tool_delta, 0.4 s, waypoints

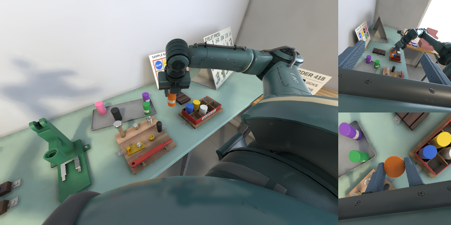R 13 299 420, -4 90 43, 100 1 8, 37. L -399 34 210, 82 7 57, 57 -7 -82, 110. Base. Head -36 45. Camera 464, 0 70 71, 100 0 0

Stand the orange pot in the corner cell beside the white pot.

R472606502490500521497 L500500500 B500500500
